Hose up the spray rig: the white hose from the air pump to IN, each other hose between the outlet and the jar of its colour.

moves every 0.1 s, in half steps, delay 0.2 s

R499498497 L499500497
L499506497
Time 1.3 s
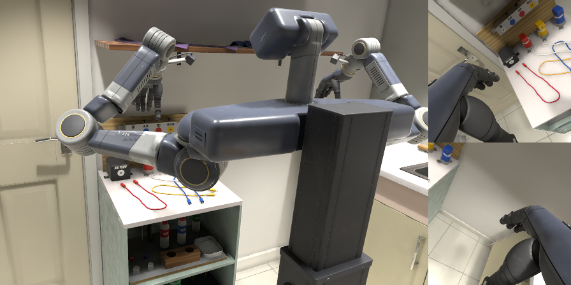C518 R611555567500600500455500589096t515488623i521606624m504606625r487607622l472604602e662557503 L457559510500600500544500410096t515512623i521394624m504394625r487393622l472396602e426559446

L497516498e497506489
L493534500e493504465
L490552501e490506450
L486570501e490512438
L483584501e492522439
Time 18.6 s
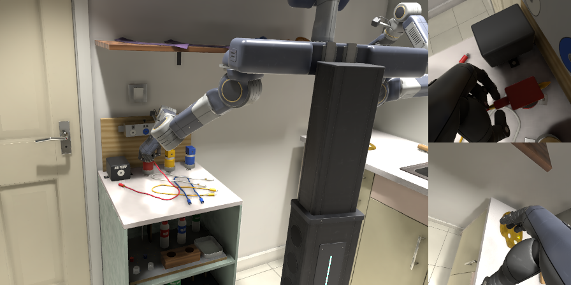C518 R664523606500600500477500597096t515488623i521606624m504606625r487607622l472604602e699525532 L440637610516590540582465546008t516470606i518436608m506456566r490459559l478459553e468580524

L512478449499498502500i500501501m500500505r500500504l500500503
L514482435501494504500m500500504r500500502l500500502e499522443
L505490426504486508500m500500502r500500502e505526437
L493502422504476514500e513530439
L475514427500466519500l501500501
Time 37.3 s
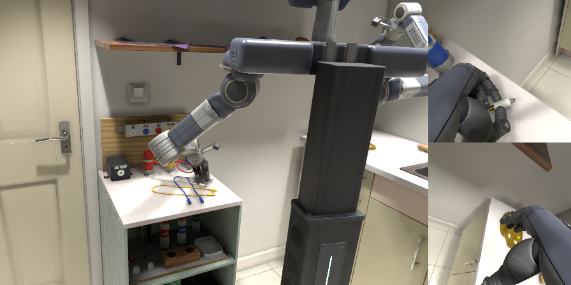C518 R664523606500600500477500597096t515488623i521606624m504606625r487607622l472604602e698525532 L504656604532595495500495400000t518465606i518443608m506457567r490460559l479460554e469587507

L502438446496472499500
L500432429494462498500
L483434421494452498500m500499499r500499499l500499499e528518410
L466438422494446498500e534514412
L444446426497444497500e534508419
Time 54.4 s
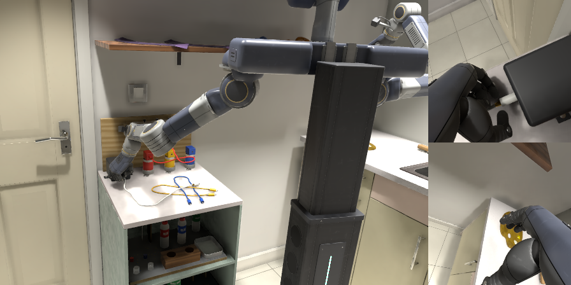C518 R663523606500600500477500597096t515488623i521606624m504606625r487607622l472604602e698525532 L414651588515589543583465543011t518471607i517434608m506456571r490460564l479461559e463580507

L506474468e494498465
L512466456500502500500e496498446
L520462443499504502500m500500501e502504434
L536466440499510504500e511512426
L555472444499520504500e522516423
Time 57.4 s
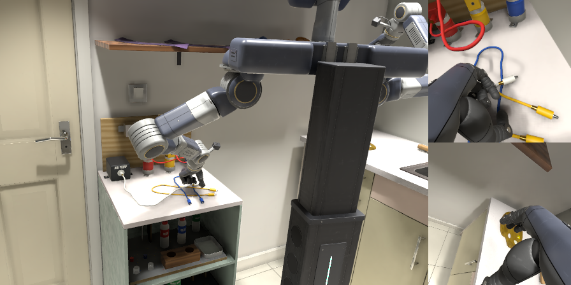C518 R663523606500600500477500597096t515488623i521606624m504606625r487607622l472604602e698525532 L495651576528595516563494422010t518471607i518436608m506456574r490460566l479461560e460575484

L484506537499498504500e496502541
L472502535
L471502533
L478510522
L488516511
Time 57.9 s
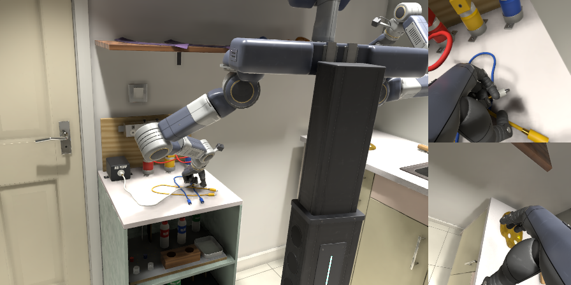C518 R664523606500600500477500597096t515488623i521606624m504606625r487607622l472604602e698525532 L493655586524596513564494424009t518471607i518436608m506456574r490460566l479461560e460577495

L495516503
L498514499
hold
hold
hold
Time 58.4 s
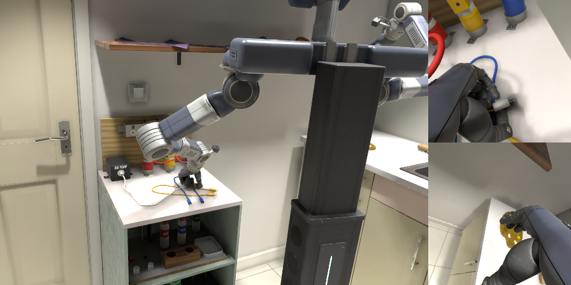C518 R664523606500600500477500597096t515488623i521606624m504606625r487607622l472604602e698525532 L490658589524596514564495424009t518471607i518436607m506456574r490460566l479461560e461579496

Lt500496500i501503501
Lt500495500i501504501
Li501504500
Li500505500
Lt500498500i500505500
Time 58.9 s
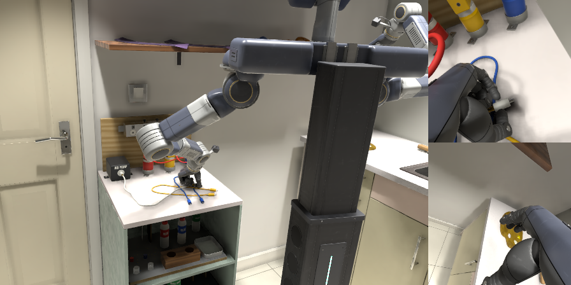C518 R664523606500600500477500597096t515488623i521606624m504606625r487607622l472604602e698525532 L490658589523596514565495424005t518467607i518438608m506456574r490460566l479461560e461579496

Lt500499500i499500500
Lt500497497i501505497m500500499r500500499l500500499
Lt501492495i502510495m500500497r500500497l501500497
Lt501489493i502513493
Lt501490495i502512494m500500497r500500497l501499497
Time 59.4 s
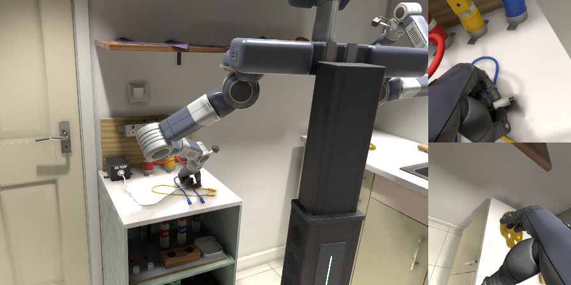C518 R664523606500600500477500597096t515488623i521606624m504606625r487607622l472604602e698525532 L490658589523596514565495424001t518465606i518440607m506456574r490460565l478461559e461579496

Lm500500497r500500497
Lm500500497r500500497l500500498
Lt501490495m500500497r500500497l500500498
Li502512494m500500497r500500497l500500498
L504498493
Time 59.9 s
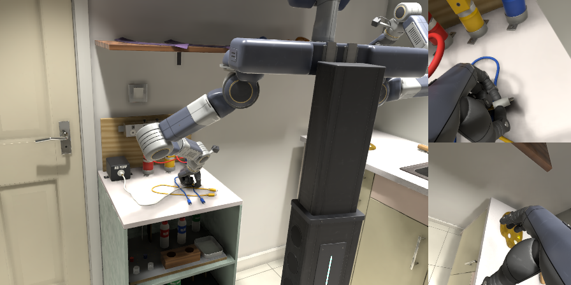C518 R664523606500600500477500597096t515488623i521606624m504606625r487607622l472604602e698525532 L490658589523596514565495424000t518464605i519442607m506456568r490460561l479460555e461579496

L506490487m500500497r500499498l500499498
L506472475499494497500
L504452461499486497500e493486468
L498438447499478497500t501489494m500499498r499499499l500499499e494482454
L488428439499470496500e498484441
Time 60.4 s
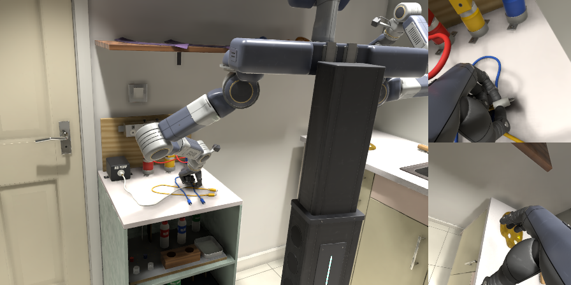C518 R663523606500600500477500597096t515488623i521606624m504606625r487607622l472604602e698525532 L491654586524596514567494426000t518464606i518442607m506456564r490459557l478459552e460577491

L468424442502462492500e502482434
L449424448505456491500r500499499e507480433
L431428459509456492500e510478436
L417432470511456493500e510480442
L411436482509456492500e506486466
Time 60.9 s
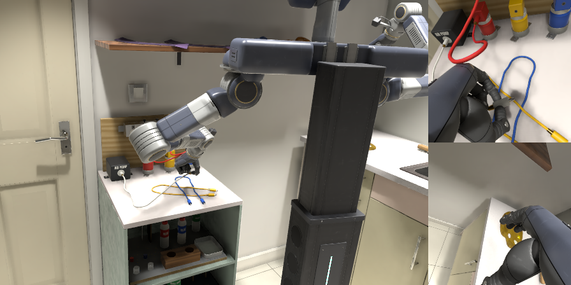C518 R664523606500600500477500597096t515488623i521606624m504606625r487607622l472604602e698525532 L483634572523594525587491452000t518464605i518442607m506455563r490458556l478458551e462572473

L413442498506456494500e500494494
L414454521502456492500e488502532
L415464542499456489500e476504568
L416472560495458488500e469498593
L416476572494458486500e470488608
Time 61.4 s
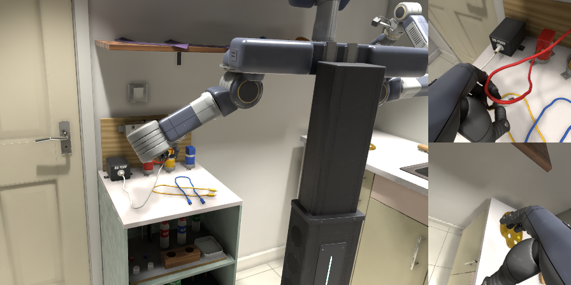C518 R664523606500600500477500597096t515488623i521606624m504606625r487607622l472604602e698525532 L459619572516591538599486491000t518464605i518442607m506455563r490458556l478458551e460571476

L419476577495458484500e475480612
L420476575497458482500e482474610
L425482571498464485500e491472602
L433488567500470487500e500472594
L446496558501478492500e506478582
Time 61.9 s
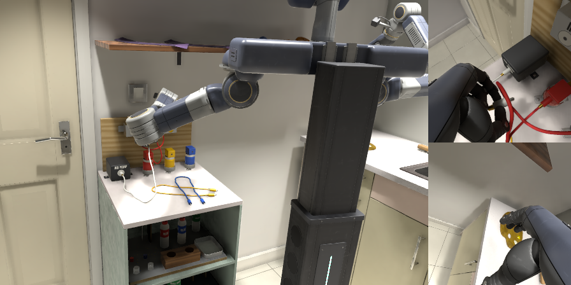C518 R663523606500600500477500597096t515488623i521606624m504606625r487607622l472604602e698525532 L436612593515590540591471530000t518464605i518442607m506455563r490458556l478458551e454565505

L458504547501486496500e507480565
L471506531500492500500e507488544
L484506516
L494504506
hold
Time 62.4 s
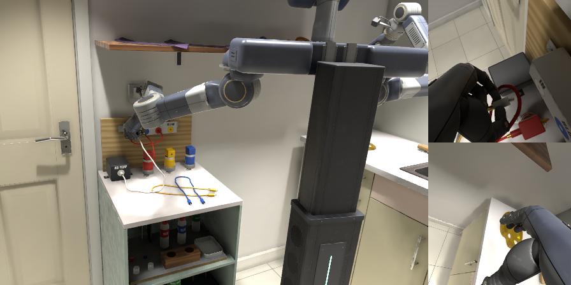C518 R663523606500600500477500597096t515488623i521606624m504606625r487607622l472604602e698525532 L425613607515590542583466544000t518464605i519442607m506455563r490458556l478458551e456561520

hold
hold
hold
L506494489496502501500
L511490478487504500500
L520484464476506503500
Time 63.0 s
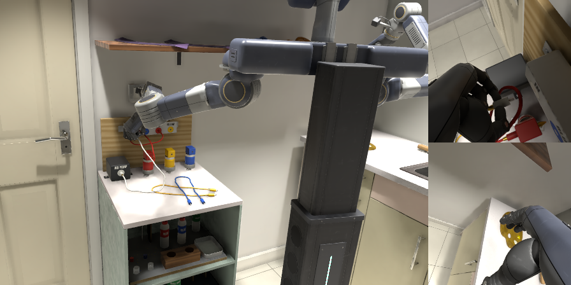C518 R663523606500600500477500597096t515488623i521606624m504606625r487607622l472604602e698525532 L424613607514590542583467544000t518464605i519442607m506455563r490458556l478458551e456561520

L528480452469508505500
L535476444465508506500
L536476438465506506500e493476502
L538476434467504504500e492478493
L539478430471502506500e492484487
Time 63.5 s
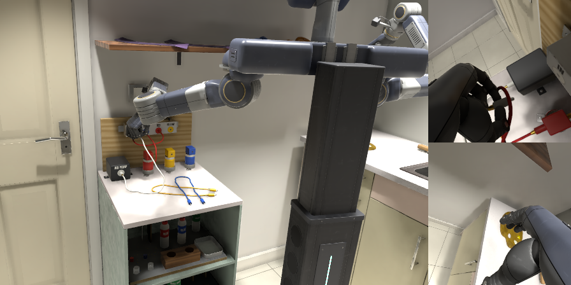C518 R663523606500600500477500597096t515488623i521606624m504606625r487607622l472604602e698525532 L431608595512598517587481545000t518464605i519442607m506455563r490458556l478458551e454556520

L537480430475502507500e488474484
L535480436477500505500e486460483
L526484450482500505500e489454494
L518490468489500503500e494464500
L509496484494500500500e497480501
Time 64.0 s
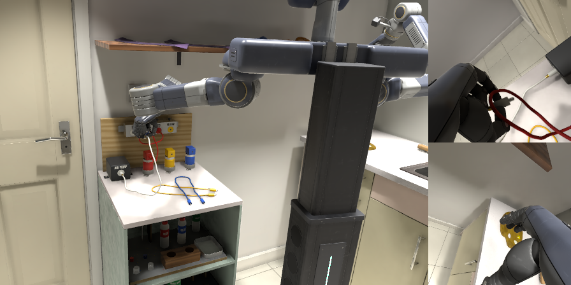C518 R663523606500600500477500597096t515488623i521606624m504606625r487607622l472604602e699525532 L441603577506600493589498546000t518464605i519442607m506455563r490458556l478458551e451548515

Le499492502
hold
hold
hold
L504498482502500501500e495486488
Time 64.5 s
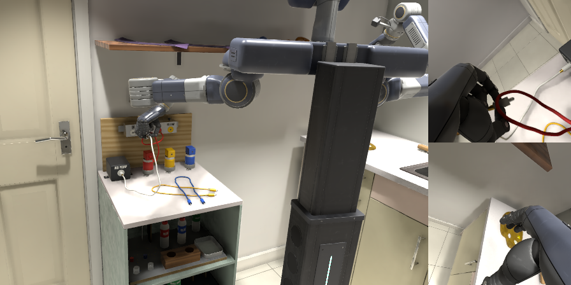C518 R663523606500600500477500597096t515488623i521606624m504606625r487607622l472604602e698525532 L442602574506599489589500546000t518464605i519442607m506455563r490458556l478458551e450545515

L506498466504500501500e491476470
L507498450505500504500e489462457
L509498440507500504500e489450448
L509498444508500502500e495452455
L508498461e498464472
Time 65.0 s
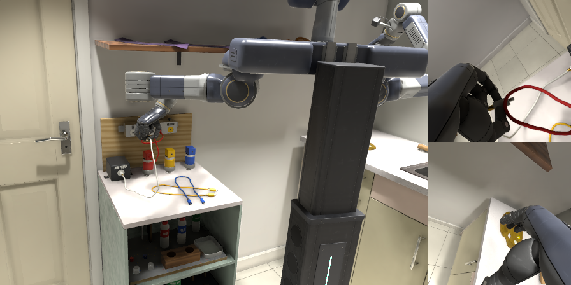C518 R663523606500600500477500597096t515488623i521606624m504606625r487607622l472604602e698525532 L444602564503600493589501546000t518464605i519442607m506455563r490458556l478458551e448537506

L504500480e498480485
L502500494500500500500e499494496
Le501498504
hold
hold
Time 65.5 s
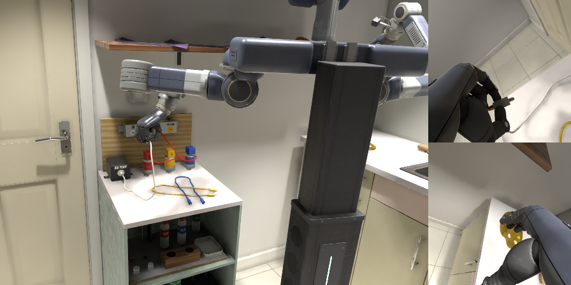C518 R663523606500600500477500597096t515488623i521606624m504606625r487607622l472604602e699525532 L445602559503600495589500546000t518464605i519442607m506455563r490458556l478458551e448532502

hold
hold
hold
hold
hold
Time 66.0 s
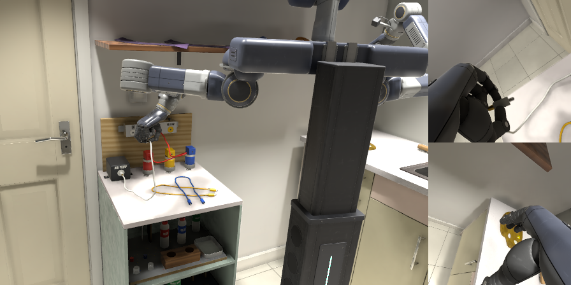C518 R663523606500600500477500597096t515488623i521606624m504606625r487607622l472604602e699525532 L445602559503600495589500546000t518464605i519442607m506455563r490458556l478458551e448532502

hold
hold
hold
hold
hold
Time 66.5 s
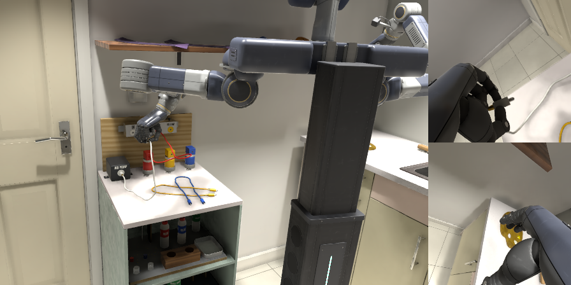C518 R663523606500600500477500597096t515488623i521606624m504606625r487607622l472604602e699525532 L445602559503600495589500546000t518464605i519442607m506455563r490458556l478458551e448532502

hold
hold
L493502510504500499500
L488506525511498497500
L479510548521498494500
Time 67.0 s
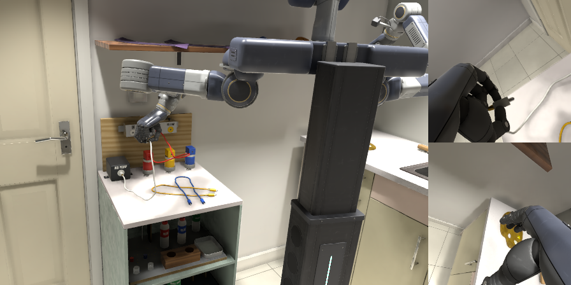C518 R663523606500600500477500597096t515488623i521606624m504606625r487607622l472604602e699525532 L444603560503600496589499546000t518464605i519442607m506455563r490458556l478458551e448532502

L470516568528500492500
L465520579530498493500e502528515
L463520585532496491500e503524524
L463520585532496491500
L463520583532494491500
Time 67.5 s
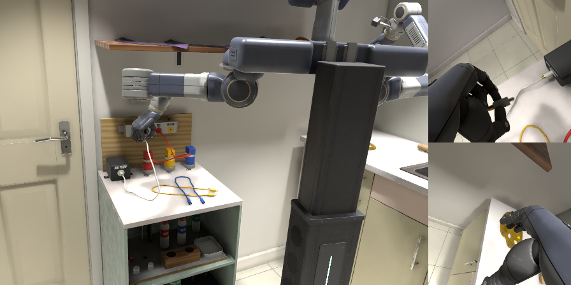C518 R663523606500600500477500597096t515488623i521606624m504606625r487607622l472604602e699525532 L436607580510597520587482546000t518464605i519442607m506455563r490458556l478458551e448539506

L465518579528494492500
L467516571523496495500e510524541
L471512560513498498500e511512543
L476508549506498500500e513506546
L485504535
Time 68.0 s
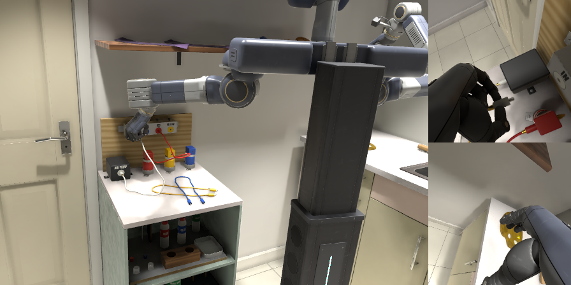C518 R663523606500600500477500597096t515488623i521606624m504606625r487607622l472604602e699525532 L427612602515590541583467544000t518464605i519442607m506455563r490458556l478458551e450546515

L489502522502500501500
hold
hold
hold
L501498498
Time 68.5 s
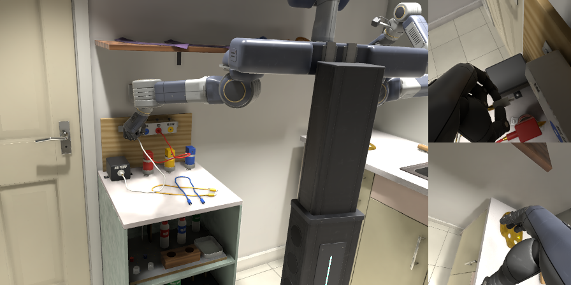C518 R663523606500600500477500597096t515488623i521606624m504606625r487607622l472604602e699525532 L424613607515590542583466544000t518464605i519442607m506455563r490458556l478458551e452547521

L500498500t502487493i503514492r500499500
L498498508t502483490i503517489
L493498515502498501500i504517489
L489498522
L486498523504496501500
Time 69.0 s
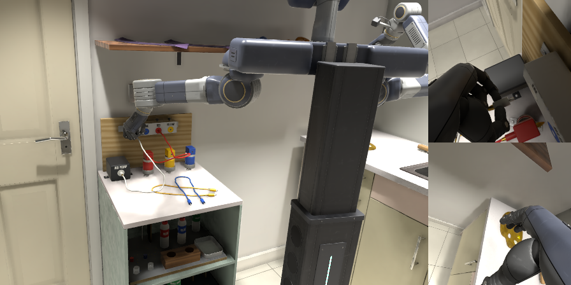C518 R663523606500600500477500597096t515488623i521606624m504606625r487607622l472604602e699525532 L423613609514589543583466544000t517464605i519443607m506455563r490457556l478458551e453547523

L491498522
L493498517
L494496513
L496496511
L496496511
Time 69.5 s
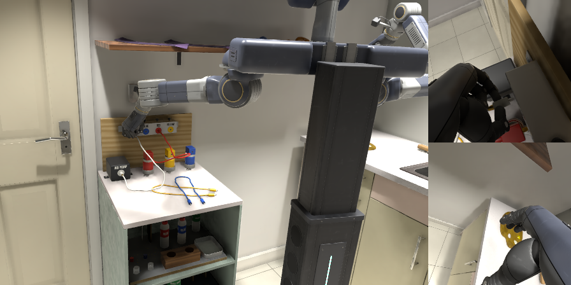C518 R663523606500600500477500597096t515488623i521606624m504606625r487607622l472604602e699525532 L421613615513589544582466545000t517464605i518443607m506455563r490457556l478458551e455548529

L497496516
L498496520
L497496522
L498494525
L501494523
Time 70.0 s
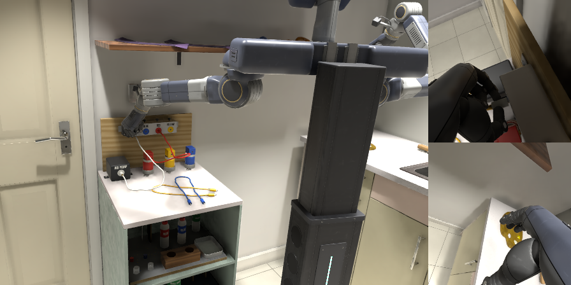C518 R663523605500600500477500597096t515488623i521606624m504606625r487607622l472604602e698525532 L420612617513589544582466546000t515463605i518442607m506455563r490457556l478458551e457548533

hold
L500494519
hold
hold
L503496511t503491496i502510495
L503496503t501500500i500501500
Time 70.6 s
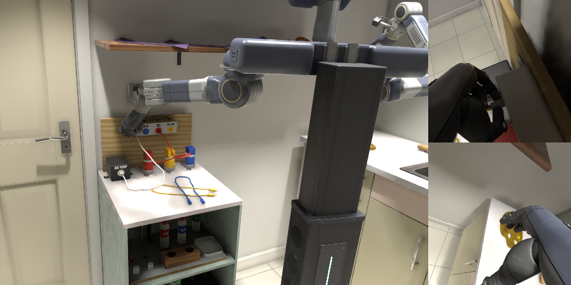C518 R664523605500600500477500597096t515488623i521606624m504606625r487607622l472604602e698525532 L419613618513589544582466546000t514463605i518442607m506455563r490457556l478458551e458548534

L504498499t500502500i500499500e494492494
L503498497t500503500i500498500
L504500495
L505498491
L504494489
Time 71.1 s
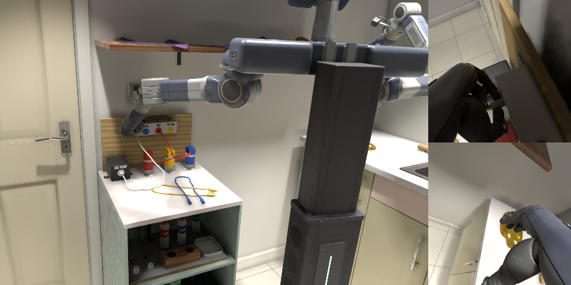C518 R663523606500600500477500597096t515488623i521606624m504606625r487607622l472604602e699525532 L420612618513589544582466545003t515465605i518439608m506455563r490457556l478458551e457547532

L502488486
L505482477i500501499
L510478463i500500499m500500501
L519478447499504502500t502501501i500499500m500501505r500500503l500500503
L527480435501510503500m500502507r500501504l500501504e474490429
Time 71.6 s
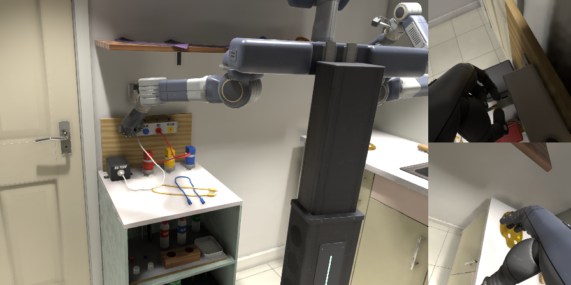C518 R664523606500600500477500597096t515488623i521606624m504606625r487607622l472604602e699525532 L421610614513589544583466545004t515466605i518439607m506455563r490457556l478458551e453546525

L532486432502522507500t502502501m500501507r500502507l501503504e477486415
L536494434501534509500m500500506l501502504
L540502439503546511500r500500503l500500503
L540504446506554514500m500500503r500500502l500500503
L541506450508560515500e503502404
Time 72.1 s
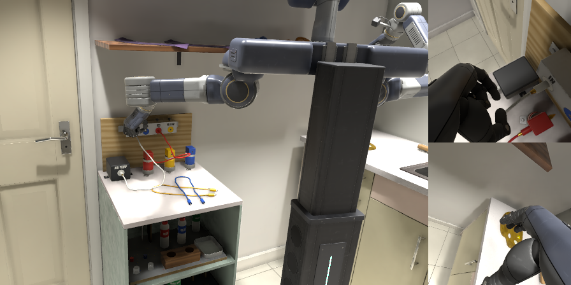C518 R663523606500600500477500597096t515488623i521606624m504606625r487607622l472604602e698525532 L429606597516589542592471527006t517468606i518438608m506457572r490459563l479461557e448544501

L538508451508560513500e509498406
L538508451507560511500r500501501e514498416
L540512454506562506500e516492421
L539514456503564503500
L539516458499562504500
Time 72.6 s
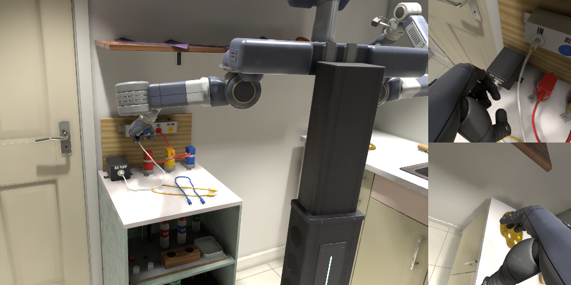C518 R663523606500600500477500597096t515488623i521606624m504606625r487607622l472604602e698525532 L440609583528589536594483471006t517468606i518438608m506457574r490460565l478461559e451543477

L540518460497562503500
L540518460495564503500
L540518460494564505500
L542520459496564505500
L544520459498566506500
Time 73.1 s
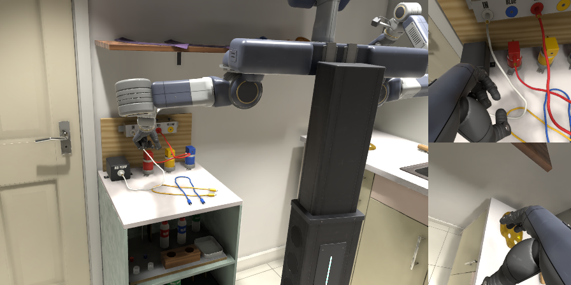C518 R663523606500600500477500597096t515488623i521606624m504606625r487607622l472604602e698525532 L452614571540590514562484423006t517468606i518438608m506457574r490460566l478461559e454542468

L546520462498566506500e507530498
L544524466498564506500e503524503
L543530470501564504500e502530507
L544536474505564504500e502536513
L543538478507564504500e500534519
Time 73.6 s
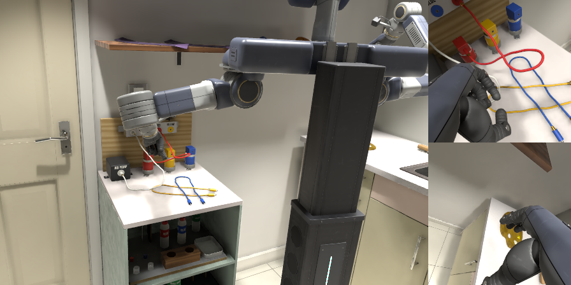C518 R663523606500600500477500597096t515488623i521606624m504606625r487607622l472604602e698525532 L464620560536592488508484402006t517468606i518438608m506457574r490460566l478461559e456551466

L542542480508564502500e500536525
L543544482508564501500e499536531
L542546488506562500500e495532542
L536550492504562499500e493530556
L529552503503564497500e491530575
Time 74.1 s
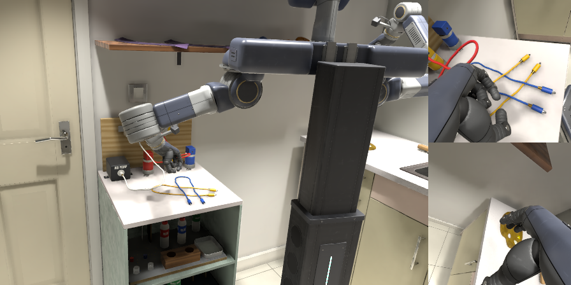C518 R663523606500600500477500597096t515488623i521606624m504606625r487607622l472604602e698525532 L475632555523594476451490413006t517468606i518438608m506457574r490460566l478461559e456561474

L525552512500562494500e493528590
L520548515498556493500e498524592
L516542516499546496500e503518583
L512530510499534497500
L507518504498522499500
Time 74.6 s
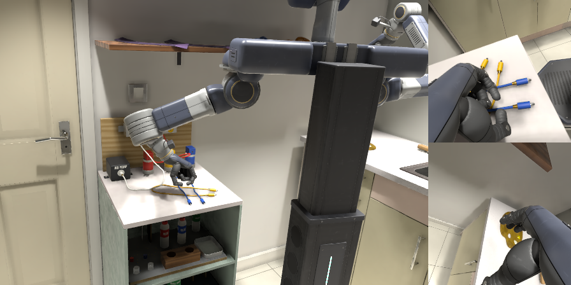C518 R663523606500600500477500597096t515488623i521606624m504606625r487607622l472604602e698525532 L482646557512594467412495453006t517468606i518438608m506457574r490460566l478461559e455568496

L502508501
hold
hold
hold
hold
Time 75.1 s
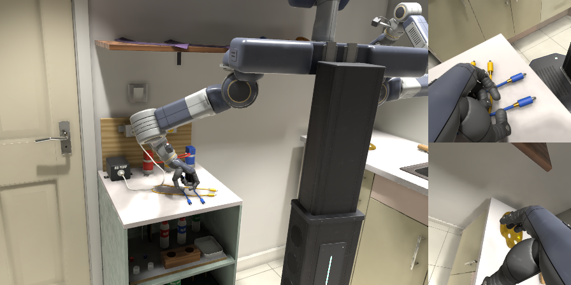C518 R663523606500600500477500597096t515488623i521606624m504606625r487607622l472604602e699525532 L483650558508593465406495465006t517468606i518438608m506457574r490460566l478461559e455569502

hold
L506506489502502501500t500502500i499498500
L510512480
L516520469502502501500
L516526463502502501500
L513528471502502501500
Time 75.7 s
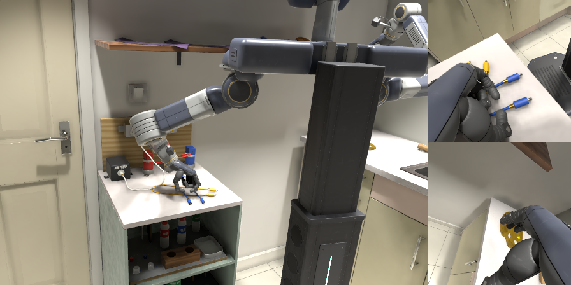C518 R663523606500600500477500597096t515488623i521606624m504606625r487607622l472604602e699525532 L485652555507594465406495467008t517470606i518436608m506457574r490460566l478461559e456570498

L507526483502502501500
L505520491
L501514496
L499508497
hold
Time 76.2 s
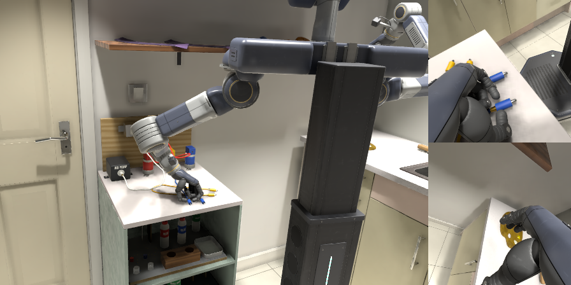C518 R663523606500600500477500597096t515488623i521606624m504606625r487607622l472604602e699525532 L487659550506594466406495468008t517470606i518436607m506457574r490460566l478461559e458574495

hold
hold
L498498499t500496500i500503501
L498496499t500495500i500504501e494492505
Li500505500
Li501505500
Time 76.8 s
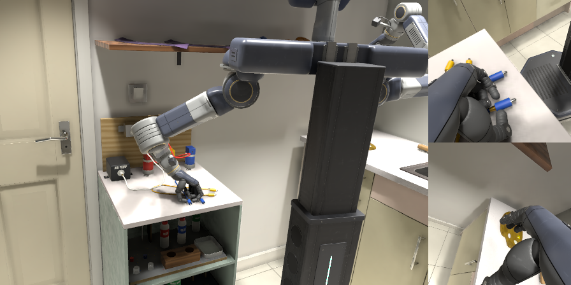C518 R664523606500600500477500597096t515488623i521606624m504606625r487607622l472604602e698525532 L487658550506594466405495468006t517468606i518437608m506457574r490460566l478461559e458573496

Lt500501500i500501500
Lt501499498i501504497m500500499r500500499
Lt501493496i501508495m500500497r500500497l501500497
Lt501489494i502510494
Lt501490495m500500497r500500497
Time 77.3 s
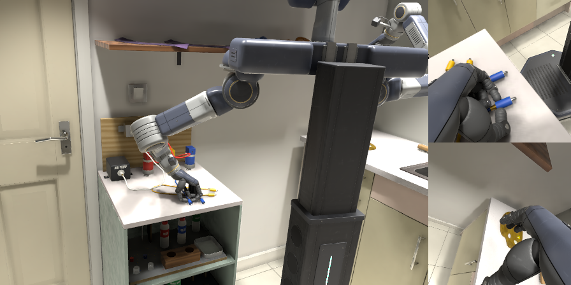C518 R664523606500600500477500597096t515488623i521606624m504606625r487607622l472604602e698525532 L487658551506594466406495468002t517466606i518442607m507457574r490460565l478461559e457573496

Lt502489495i502510495m500500497r500500497l501500498
L501498498m500500497l501500498
L501490498i502511495m500500497r500500497l500500498
L501482498m500500497l500500498
L504470501500494500500m500500497r500499497l500500498
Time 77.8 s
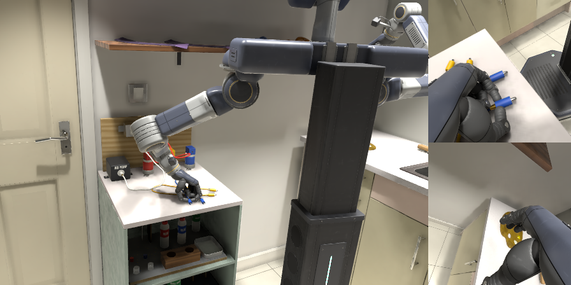C518 R663523606500600500477500597096t515488623i521606624m504606625r487607622l472604602e698525532 L487658550506594466406495468000t518465605i519443607m507457568r490460561l479461555e457572496

L511460506500484500500
L517456514499470502500t501489494m500499497l500499499
L523456520499458504500r499499499l500499499e496484465
L532462525499448504500e497486461
L537468529499440504500e502490461
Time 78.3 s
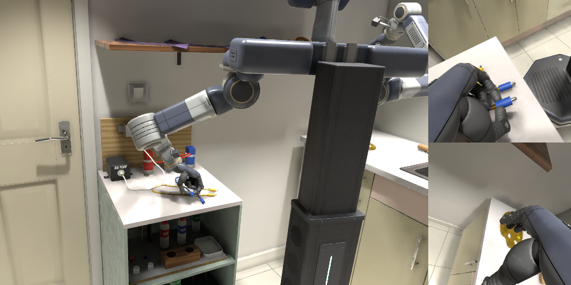C518 R663523606500600500477500597096t515488623i521606624m504606625r487607622l472604602e698525532 L489648553510594467412493453000t518465605i519443607m507456564r491459557l479460552e456569489

L537470530499438504500m500499499r500499499l500499499e503490465
L537470530499438504500e499486477
L536472532497436503500
L533474536495436503500
L527478540496436501500
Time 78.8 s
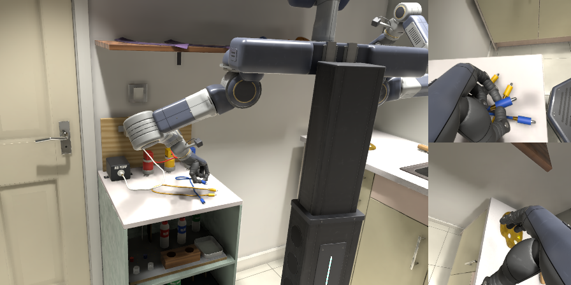C518 R664523606500600500477500597096t515488623i521606624m504606625r487607622l472604602e698525532 L500640562523594475451489413001t518465605i519443607m507455562r490458556l478459551e455565481

L524482543496436499500
L520484548496436499500
L518484550496436499500
L515484551498434499500
L515486551499434497500
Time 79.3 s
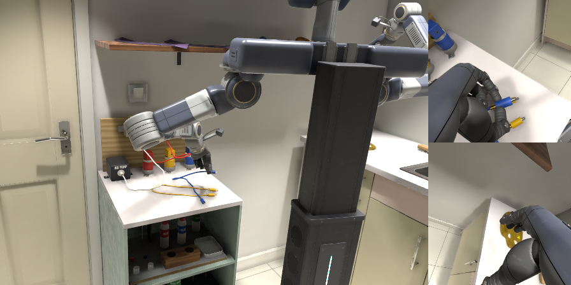C518 R663523606500600500477500597096t515488623i521606624m504606625r487607622l472604602e698525532 L507635575534593488508485402001t518465605i519443607m507455562r490458556l478459551e459573485

L515488551497436497500
L516488549497436497500
L512490550497436497500
L504492547497436497500
L492496546497436497500e542526572
